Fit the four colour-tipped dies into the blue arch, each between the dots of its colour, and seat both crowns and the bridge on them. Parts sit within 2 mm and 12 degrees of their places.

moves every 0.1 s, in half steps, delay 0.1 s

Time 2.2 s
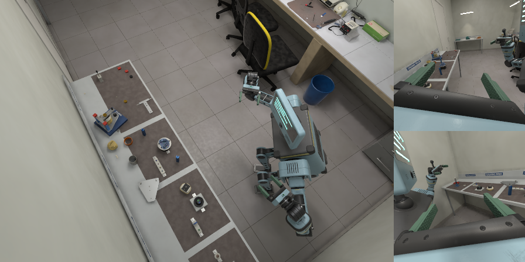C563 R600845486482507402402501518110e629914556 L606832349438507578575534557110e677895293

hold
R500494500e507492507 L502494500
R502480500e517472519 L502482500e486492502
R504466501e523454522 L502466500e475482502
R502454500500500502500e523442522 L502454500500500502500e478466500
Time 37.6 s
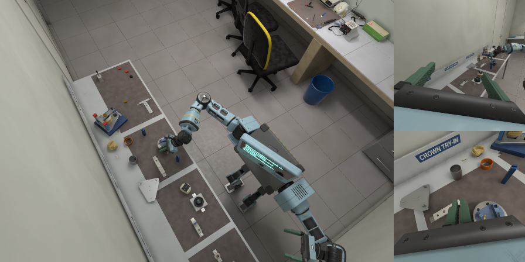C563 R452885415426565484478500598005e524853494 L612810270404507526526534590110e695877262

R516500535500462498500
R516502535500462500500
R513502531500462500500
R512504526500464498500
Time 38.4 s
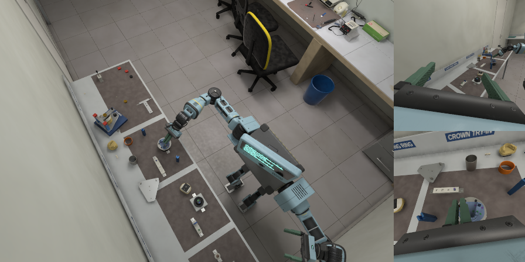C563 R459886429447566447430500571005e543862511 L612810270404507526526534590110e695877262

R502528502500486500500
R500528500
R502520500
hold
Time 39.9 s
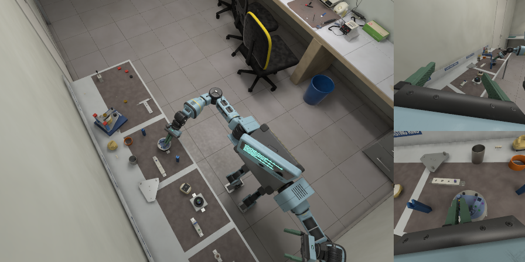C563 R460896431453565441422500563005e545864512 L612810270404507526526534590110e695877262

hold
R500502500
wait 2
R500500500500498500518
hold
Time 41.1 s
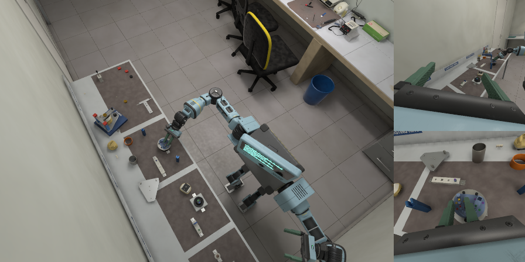C563 R460897431453565441421500562023e545864512 L612810270404507525526534590110e695877262

R498470498500512500500
R495476495500522500500
R487486484502528500500
R480490474500534500500
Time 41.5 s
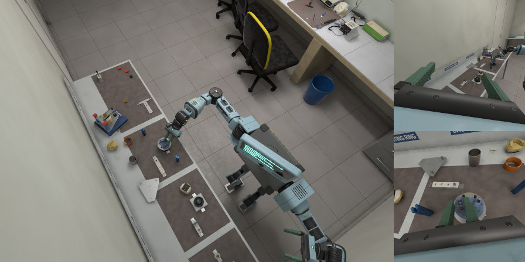C563 R459891431448566445428500569023e545864512 L612810270404507525526534590110e695877262

R482494475500536500500
R485496481500536502500
R485498483500538502500
R485498481498538500500
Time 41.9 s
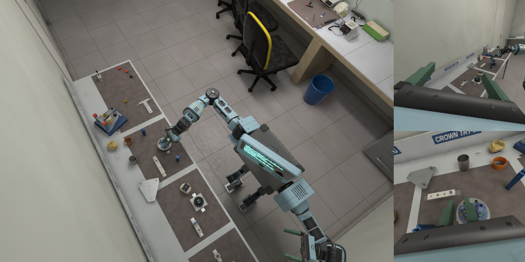C563 R455890426435566461448499585023e538860507 L612810270404507525526534590110e695877262

R484498477498538500500e456474462
R482500475500536500500e453468456 Le502500502
R480500474500536500500
R480500476500538502500
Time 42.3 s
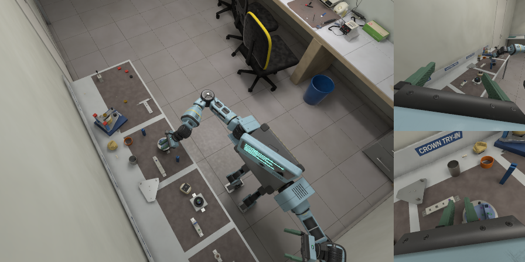C563 R452890421427566480474500596023e528855499 L612810270404507525526534590110e695877263

R482500475500536500500
R482500475500536500500
R484502475500536500500e457474430
R486504477500536500500
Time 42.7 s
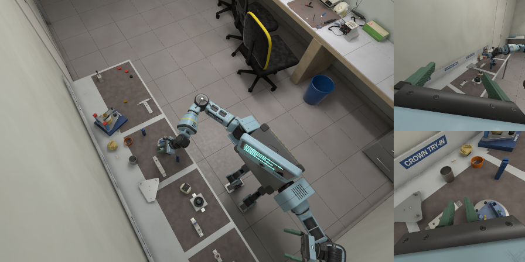C563 R447890415425566501502500600023e517850486 L612810270404507525526534590110e695877263

R487502482500536500500
R489504484500536500500
R489508484500536502500
R490510484500536500500
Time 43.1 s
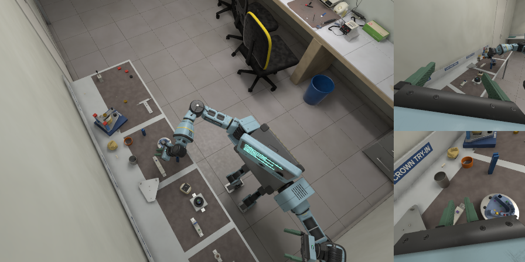C563 R444890411428566522530500596023e510847470 L612810270404507525526534590110e695877262

R490516484500536500500
R490520484500536500500
R493526491500536500500e487504435
R497528495500536500500
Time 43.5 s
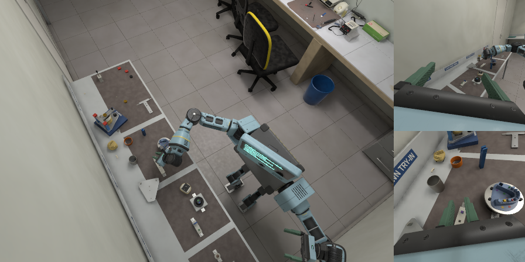C563 R442894408437566541555500584023e505847455 L612810270404507525526534590110e695877262

R498530498500536500500
R500530500500536502500
R502526502500532502500
R502520502500526500500
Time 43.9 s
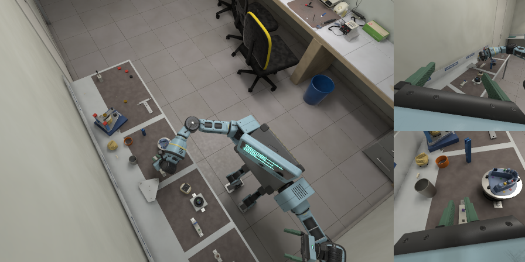C563 R442900407451566557576500565023e503851442 L612810270404507525526534590110e695877262

R502520500500518500500
R502524500500512500500
R500526500
R500526500
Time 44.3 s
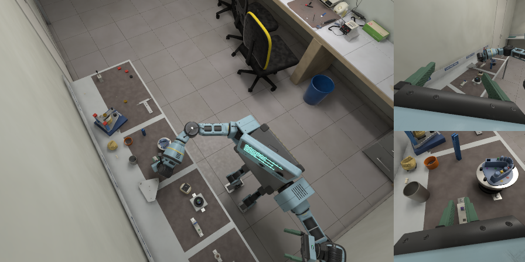C563 R442905407460566564585500552023e503854436 L612810270404507525526534590110e695877262

R500516500
hold
hold
hold
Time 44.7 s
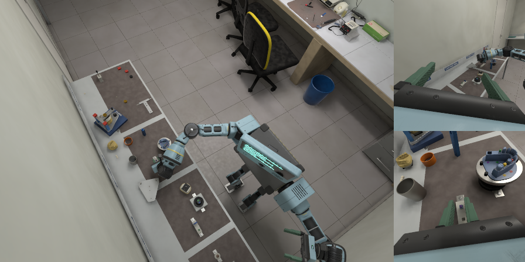C563 R442909407461566564585500552023e503856436 L612810270404507525526534590110e695877262

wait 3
R500508502
R500516502
R500516502
R500512500
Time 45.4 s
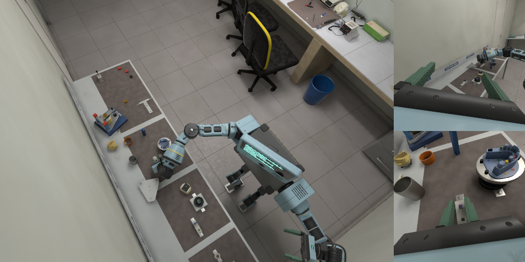C563 R442911407461566564585500552023e503857436 L612810270404507525526534590110e695877262

hold
R500502500
R500500500500500500483
hold
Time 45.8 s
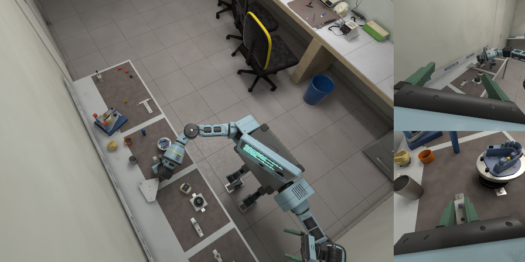C563 R442912407461566564585500552023e503858436 L612810270404507526526534590110e695877262

hold
hold
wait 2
R500488500
R500474500500496500500
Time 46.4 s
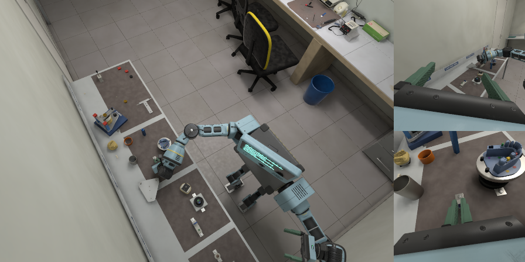C563 R442912407461566564585500552008e503858435 L612810270404507526526534590110e695877262

R498466500500488500500
R498462500500478500500
R498456500500470500500
R498450500500466500500
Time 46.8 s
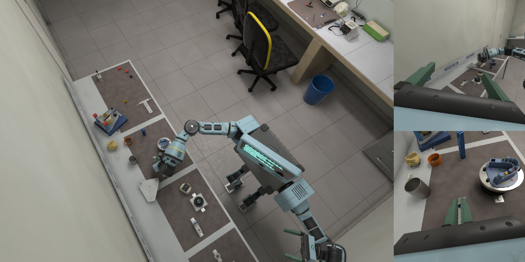C563 R442904407453566559578500562008e503854440 L612810270404507526526534590110e695877262

R499450504500466500500
R500452510500464500500
R503462519500464498500e516478572
R504472525500464498500e520484574
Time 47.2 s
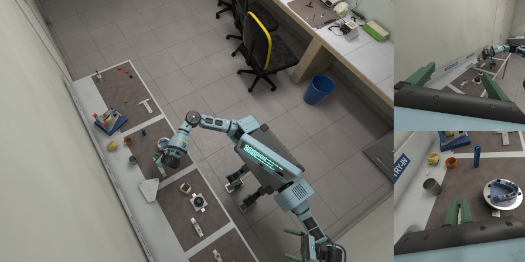C563 R442893409439566544558500581008e505848453 L612810270404507526526534590110e695877262

R505480529500464500500e524492577
R506488536500464500500
R508494540500466500500
R509496546500466500500
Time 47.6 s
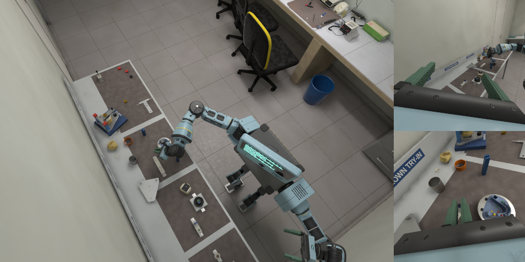C563 R443889416429566525534500594008e510846470 L612810270404507526526534590110e695877263

R510498548500464500500
R510498550500464500500
R512500551500464498500
R510500548500464500500
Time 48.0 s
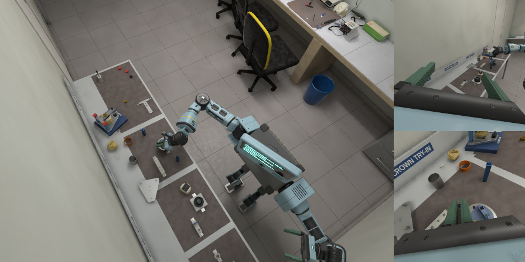C563 R446889427425566505507500600008e520851490 L612810270404507526526534590110e695877263

R508502538500468500500
R505502529500472500500
R506504523500480500500
R505506521500488500500
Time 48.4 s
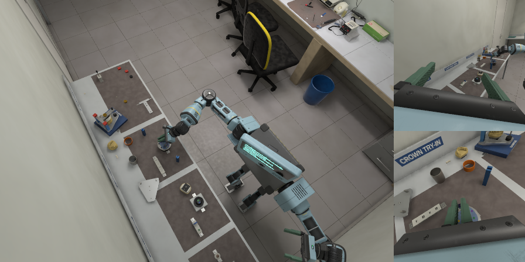C563 R447889435425565487484500599008e532857503 L612810270404507526526534590110e695877263

R504514515
R503520509
R501516504500500498500
hold
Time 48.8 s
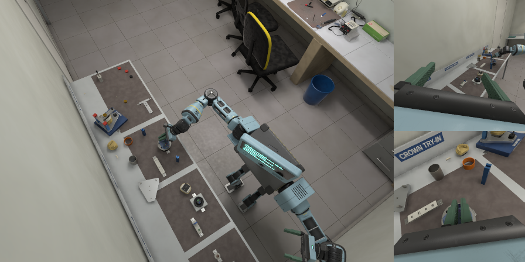C563 R448892437426566485480500598008e536860506 L612810270404507526526534590110e695877262

hold
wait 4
R500506502500502500500
R502514502
R502514502500502500500
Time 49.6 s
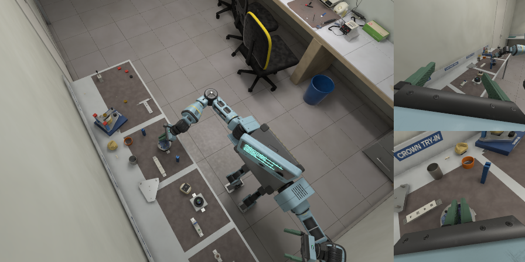C563 R448893438426566485481500598008e536860506 L612810270404507525526534590110e695877262

R502512502
R502510500
R500510500
R500508500
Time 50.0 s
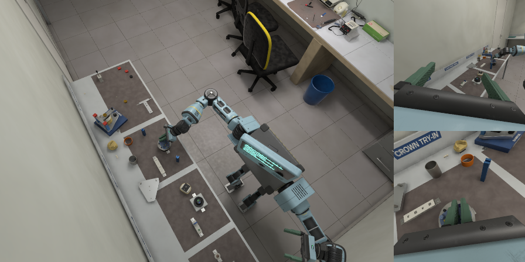C563 R448896438426566486481500598008e536860506 L612810270404507525526534590110e695877262

R500510500
hold
R502502500
hold
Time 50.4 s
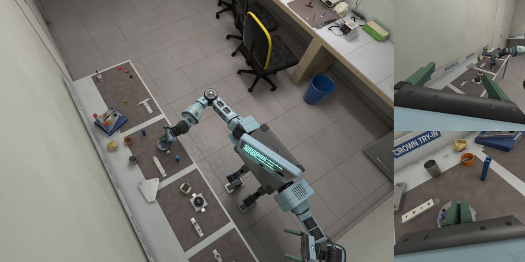C563 R448897438426566486481500598008e536860506 L612810270404507525526534590110e695877262

hold
R502500500500500500516
hold
hold
hold
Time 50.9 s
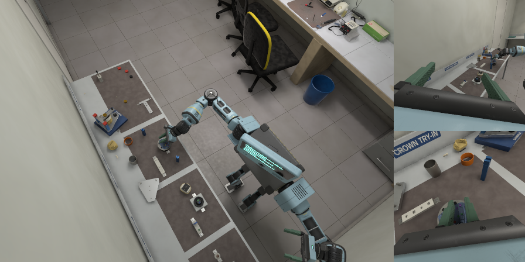C563 R448897438426566486481500598024e536860506 L612810270404507526526534590110e695877262

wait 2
R500486500500500500536
R500472498
R500472486502492498500
R498476473503482494500
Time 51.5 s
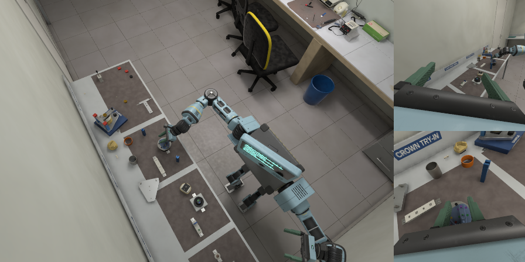C563 R448894437426566485481500598045e536860506 L612810270404507526526534590110e695877262

R497486471505476493500
R499494471507470493500
R501498472509468493500
R501500472509468493500
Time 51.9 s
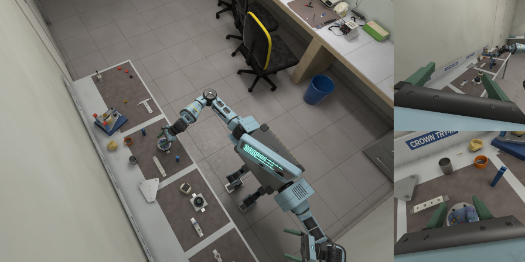C563 R448891431434570474461497592060e534858504 L612810270404507525526534590110e695877262

R499500467509466495500
R500498465511466496500
R500498464511468494500e475480478 Le500498500
R501500460509468493500
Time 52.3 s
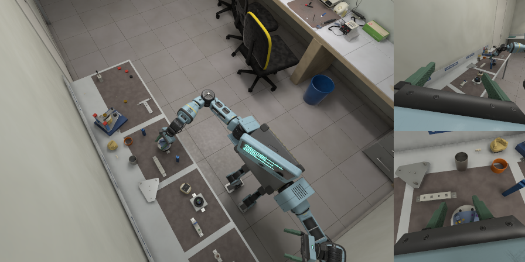C563 R448891424444575464439492579060e530856501 L612810270404507525526534590110e695877262

R499498457509466493500
R501502460511466494500
R501500460511466494500
R501498460509468493500
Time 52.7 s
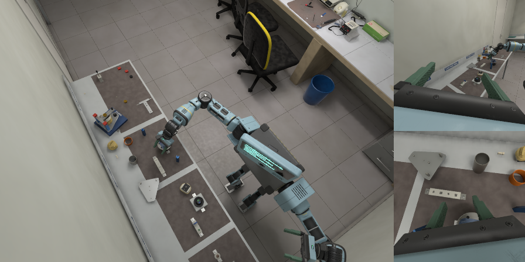C563 R448891415458580458421490560060e524852495 L612810270404507525526534590110e695877263

R501498458509468493500
R501500460511468494500
R501500460511466494500
R501500460511466494500e474480451
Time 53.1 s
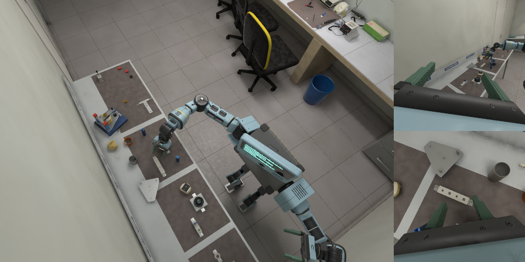C563 R448890405473586456408491538060e518849486 L612810270404507525526534590110e695877263

R500500462509468493500
R500498462509468493500
R501500460511466494500
R501500460511468494500
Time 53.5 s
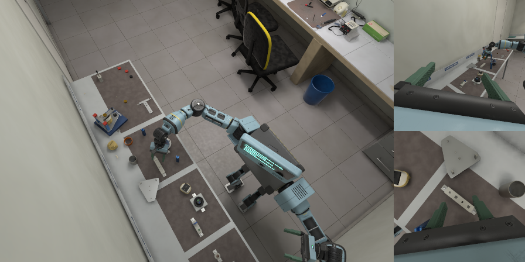C563 R449890397489590458401493512060e511845474 L612810270404507525526534590110e695877263

R503498460509468493500
R502498462509468493500
R501498468509472495500
R502500474507478497500
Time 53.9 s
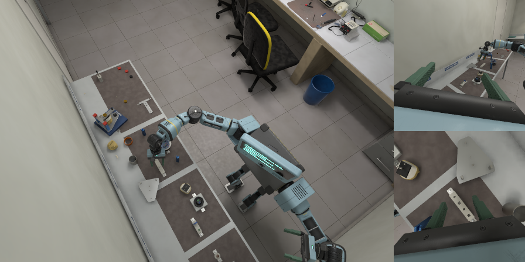C563 R449889388503593463401498487060e506844459 L612810270404507525526534590110e695877263

R501500482504484499500
R500500488502490498500
hold
hold
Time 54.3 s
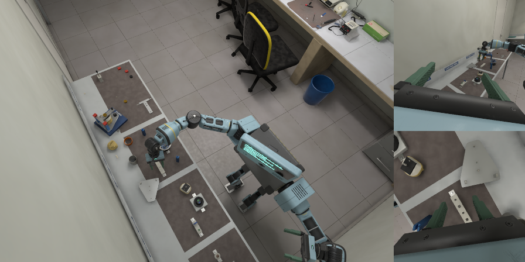C563 R449889384508594467403500476060e505844450 L612810270404507525526534590110e695877263

hold
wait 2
B500499500
B500496501
B500493503
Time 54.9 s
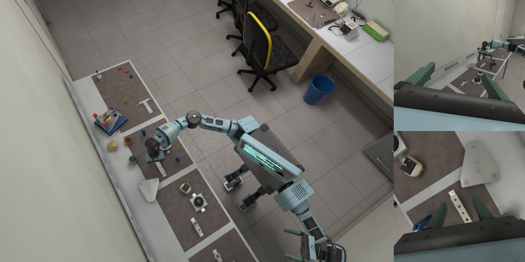C563 R449889384508594467403500476060e505844450 L612810270404507525526534590110e695877263

B500491504
B500488504
B500486505
B500483506
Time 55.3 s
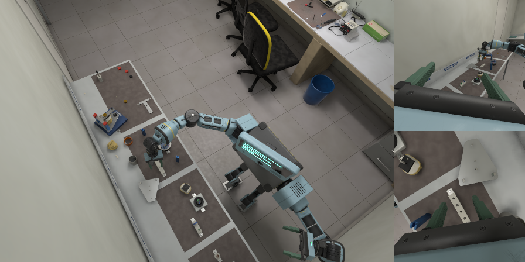C563 R447889386508594467403500475060e502844452 L611810274403507524525534591110e694877267

B501481507
B501479507
B500476508
B500474509
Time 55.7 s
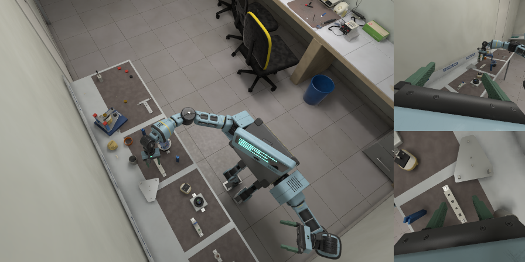C563 R442889389509594467404500473060e496844456 L609810280403507522523534591110e692877275

B501473510
B501471510
B501469511
B501467512
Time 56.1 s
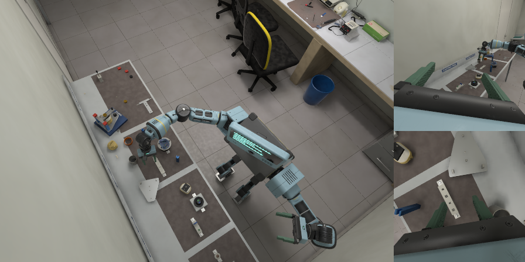C563 R435889393510594467405500470060e488844462 L605810290402507519520534592110e689877286

B501466512
B500465512
B501464513
B501463514
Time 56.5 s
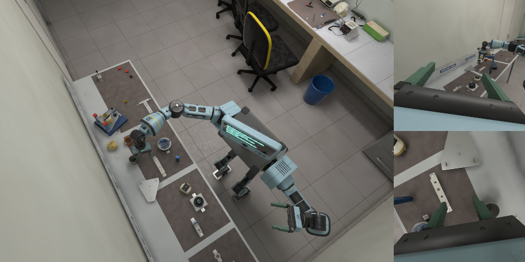C563 R427889399511594468406500467060e477844469 L601810302401507516517534592110e685877301

B501462514
B501461514
B501461513
B501461514
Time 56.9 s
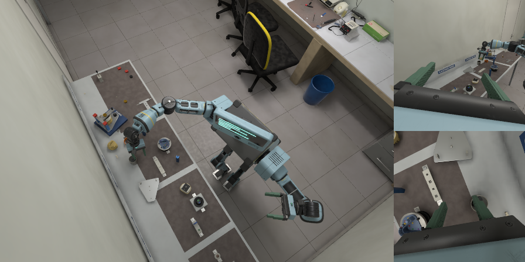C563 R417889404513594468407500463060e464844476 L595810315401507511513534593110e679877317

B501461514
B501461514
B501461514
B501462514
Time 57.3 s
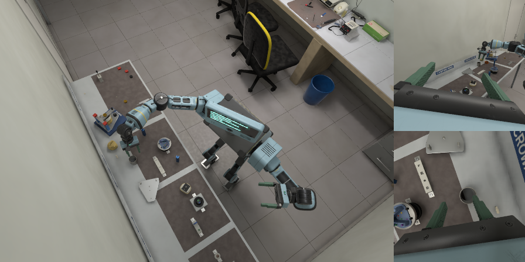C563 R407889409514594469409500459060e451844483 L589810327400507507509534594110e673877333

B501463513
B501464512
B501464512
B501465513
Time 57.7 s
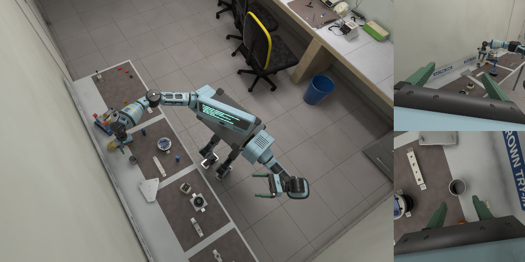C563 R397889413515594469411500455060e438844489 L582810339400507503505534594110e666877348

B501467512
B500469511
B500470511
B501472510
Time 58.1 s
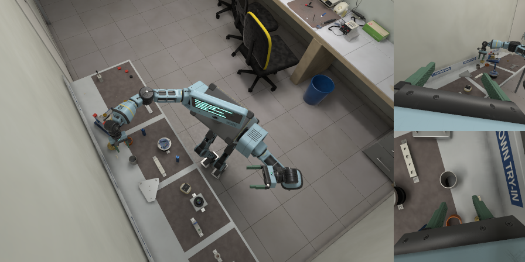C563 R389889416517594470412500452060e427844494 L576810349400507499502534594110e659877362

B501474509
B500476508
B500478508
B501480507
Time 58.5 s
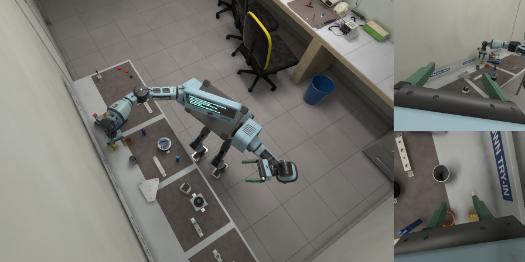C563 R382889419517594470414500449060e417844497 L571810357400507497499534594110e653877372

B501483506
B500485505
B500488505
B500491504
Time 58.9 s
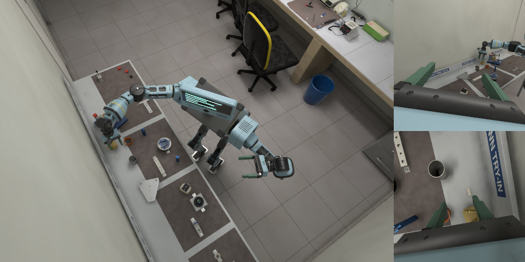C563 R377890420518594471415500448060e411844500 L568810361400507495497534594110e649877379

B500493502
B500495501
hold
hold
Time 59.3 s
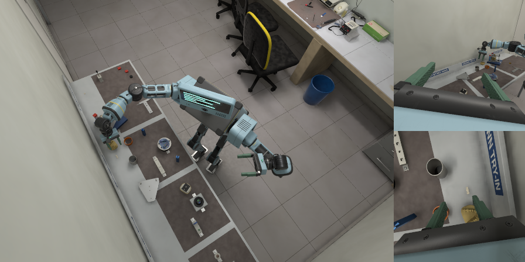C563 R376889421518594471415500447060e408844501 L566810363400507494497534594110e648877382

hold
hold
hold
R498512489500500500460
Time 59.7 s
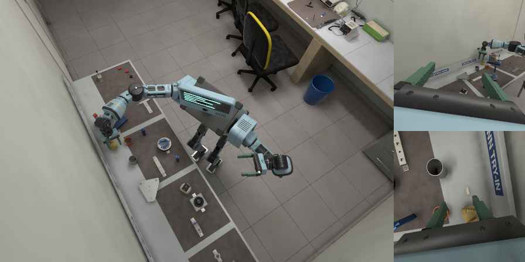C563 R376889421518594471415500447060e408844501 L567810363400507494497534594110e648877382

R496524475500500500460
R495542459500498500464
R494558450
R496566461
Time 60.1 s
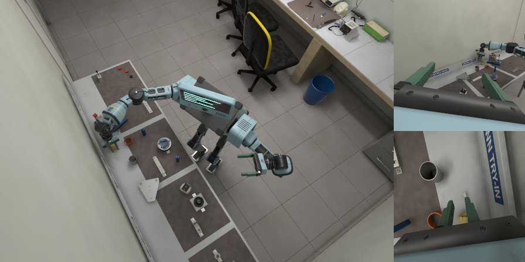C563 R375896414519594471416500446019e409847494 L567810363400507494497534594110e648877382

R498566477
R497554491
R498540498
R500528500
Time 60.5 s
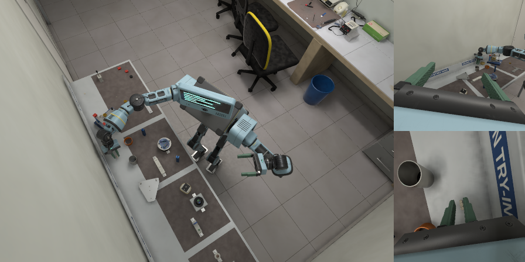C563 R374909410518594471415500447019e411854487 L567810363400507494497534594110e648877382

R500520500
hold
R500502500
hold
